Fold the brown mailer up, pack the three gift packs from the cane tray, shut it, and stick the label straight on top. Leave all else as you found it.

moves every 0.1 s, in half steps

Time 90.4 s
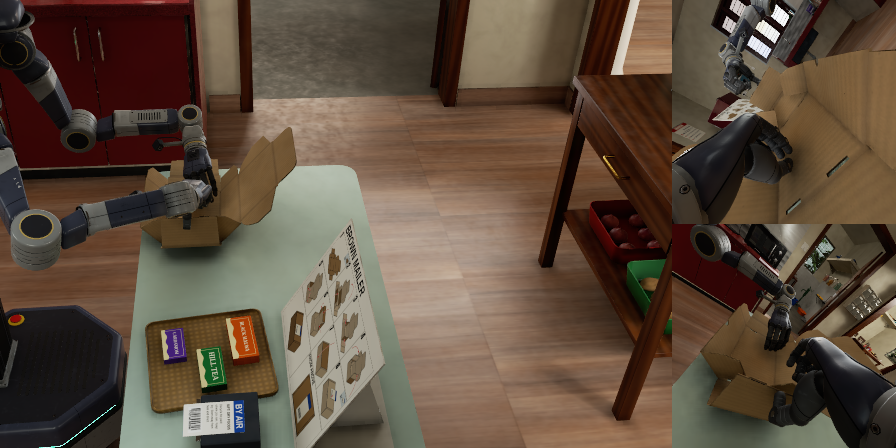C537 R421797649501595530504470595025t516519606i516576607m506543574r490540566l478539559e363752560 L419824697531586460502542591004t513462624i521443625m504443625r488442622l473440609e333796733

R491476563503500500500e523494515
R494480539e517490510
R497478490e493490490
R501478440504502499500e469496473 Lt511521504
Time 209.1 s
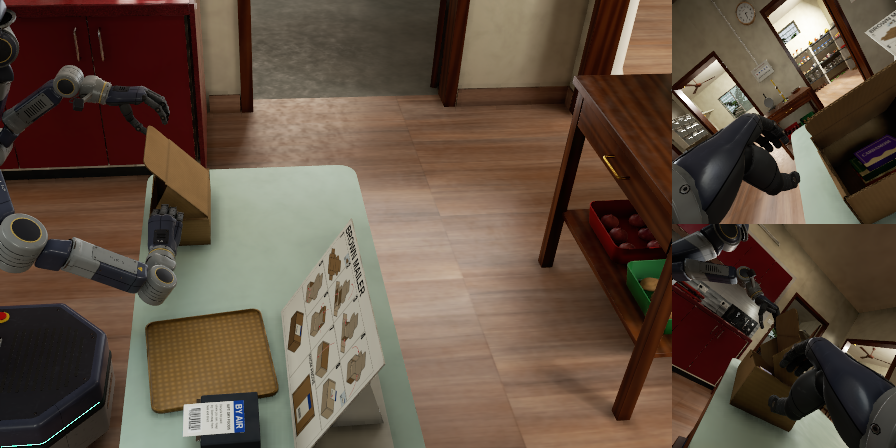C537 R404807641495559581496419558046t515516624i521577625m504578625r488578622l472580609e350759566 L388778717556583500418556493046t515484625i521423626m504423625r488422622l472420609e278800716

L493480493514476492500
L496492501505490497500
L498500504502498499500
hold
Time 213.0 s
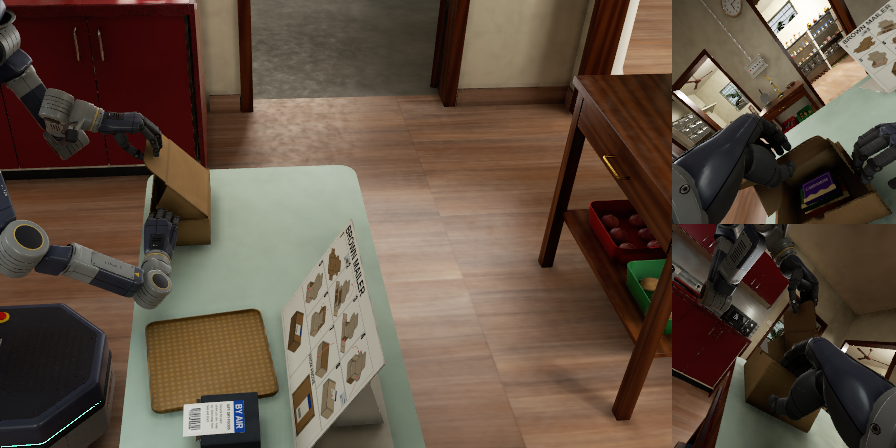C537 R400814647496556583496417556048t515516624i521579625m503580626r488575621l472580609e349765569 L394773672547588506413548489015t515467624i521437625m504437625r488438622l473436609e328794721

Rm500485496r500506501 Lt500497500i500504500m500504500r500506500l500505500
Lt500496500i500504500m500504500r500506500l500505500
Rr500507501 Lt500496500i500504500m500504500r500506500l500505500
Ri500484498m501484496 Lt500496500i500504500m500504500r500506500l500505500
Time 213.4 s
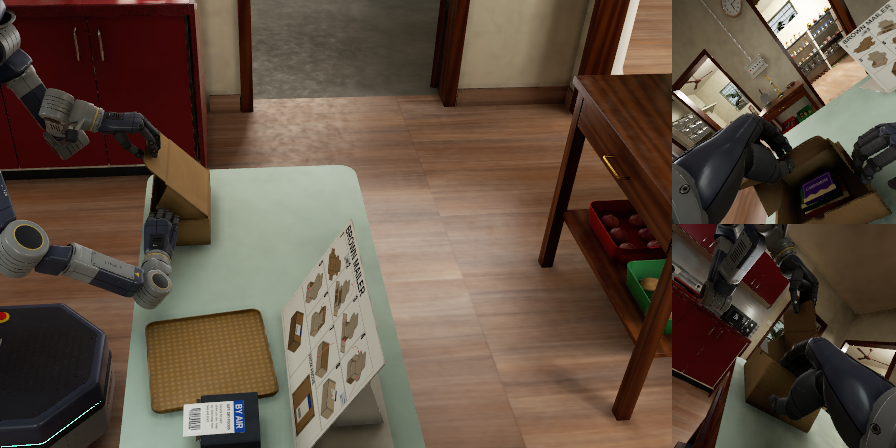C537 R400814647496556583496417556048t515516624i521579625m503579626r488575621l472580609e349765569 L394773672548588506413548489006t515463624i521443625m504442625r487446622l472442609e328794721

Rr500508501 Lt500496500i500505500m500504500l500505500
Rr500509501 L498500501t500496500i500505500m500504500r500500499l500504500
Ri500483497m500483495r499509501 Lt500501500i500505500m500504500
Rr499505500 Lt500498499i500501499m499500500r500502499l500503500
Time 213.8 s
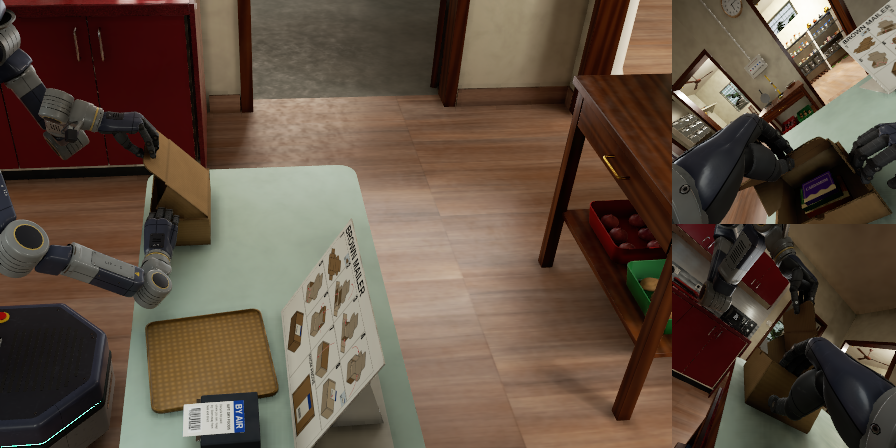C537 R400814648496556583496417556046t515516624i521577625m504577625r487583622l472580609e349765569 L394773672548588506413548489001t515463625i521447626m504446626r487447622l472447609e328794720

Rr500496500 Lt501487495i499506497m500502498
Rr500495500 Lt502475490i499510495m500504497r501503499
Ri499485498 Lt503471487i499514494m501506497r501504498
Lr501505498
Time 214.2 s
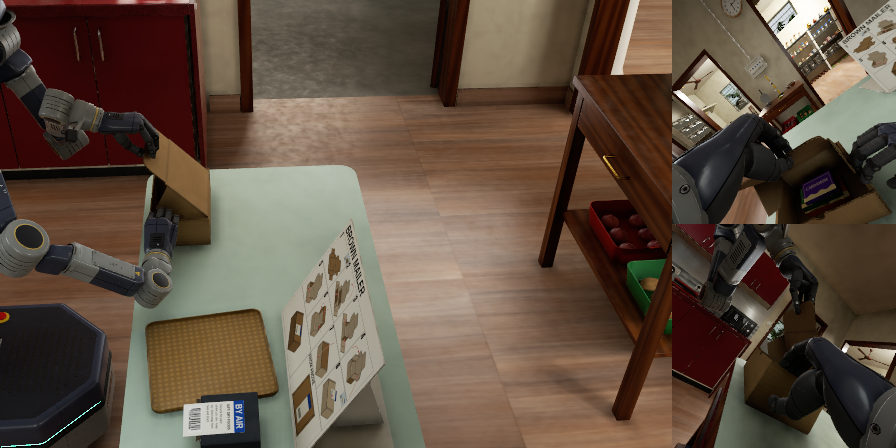C537 R400814648496556583496417556045t515516624i521577625m504577625r487578622l472580609e349765569 L394773672548588506413548489000t515460624i521447625m505446625r488447622l472449609e328794721

Lt503474488m500506497
Ri500486498 Li498515494
Rm501486497
hold
L497502502499498496500
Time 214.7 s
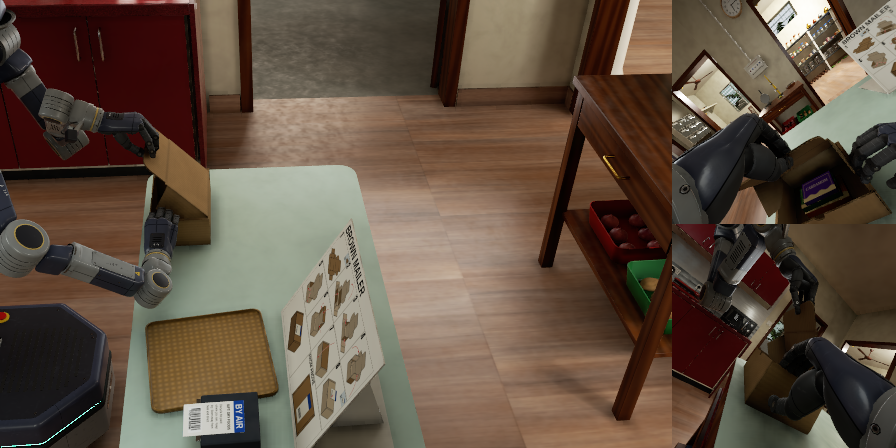C537 R400814648496556583496417556046t515516624i521577625m504577625r487578622l472580609e349765569 L394773672548588506413548489000t514460624i518447625m503446624r487447622l472449609e328794721

L490514503503498476500
L482524503504498458500
L480530502505498449500
L482532503506498447500
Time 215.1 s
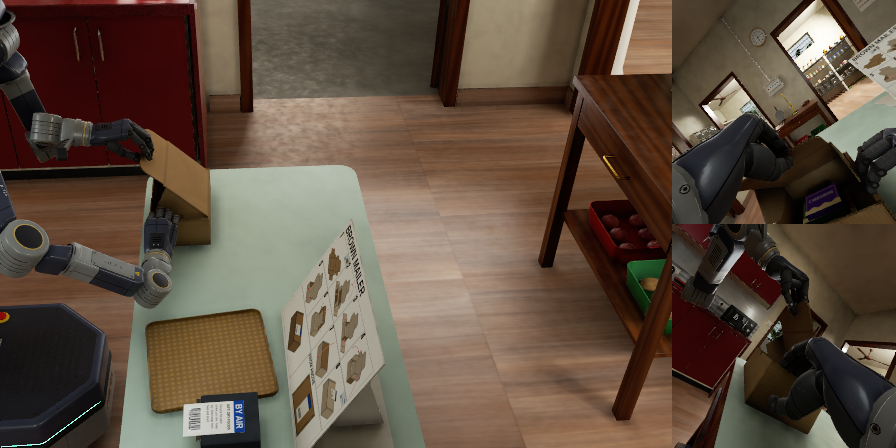C537 R400814648496556583496417556046t515516624i521577625m504577625r487578622l472580609e349765569 L391776672570571509429570491000t515460624i518448625m504447624r487447622l472448610e309800725

L485534503504500448500r501506497l500502499
L490538503504500448500
L494542502505498449500
L498544504505498449500
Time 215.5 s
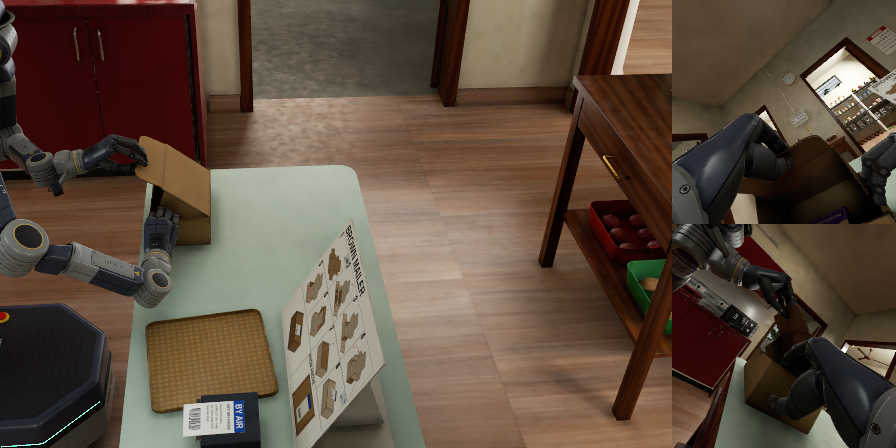C537 R400814648496556583496417556046t515516624i521577625m504577625r487578622l472580609e349765569 L388781671592538512462592496000t515459624i518448625m504447624r487447622l472447610e284802725

L504544502504500448500
L510544503504500448500
L520544503504500450500
Ri500487499m500487497 L528544505502500459500
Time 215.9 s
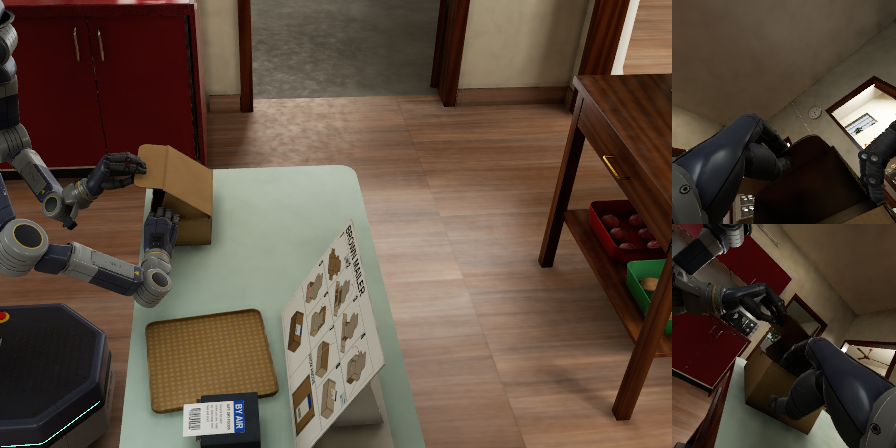C537 R400814648496556583496417556045t515516624i521577625m504577625r487578622l472580609e349765569 L388788671599499513501600501000t514459624i518447625m503446624r487447622l471447610e290802726

L533540506501500474500
L531532505499500488500t503476489i502516493r501506497
L520518503
Ri500487498 L511510502t503474488i500515493r501504498
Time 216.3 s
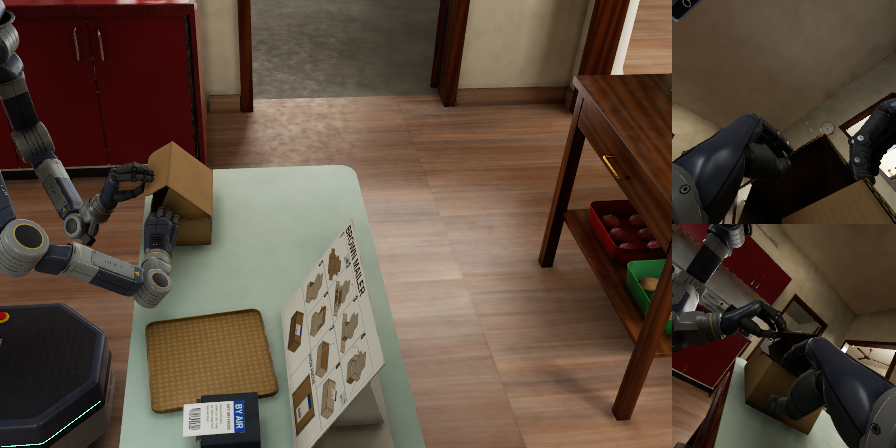C537 R400814648496556583496417556046t515516624i521577626m504577625r487578622l472580609e349765569 L392792672598485513515599502000t515460624i523447626m504446624r488448621l472450609e303801726

Li497513494m501506498
hold
Rm501487496 Li498515493m501507497r500504498
Lt501482493i498511496m500505498r500503499
Rm501488496 L508512501499504513500t500495498i499503499m500502499r500501500
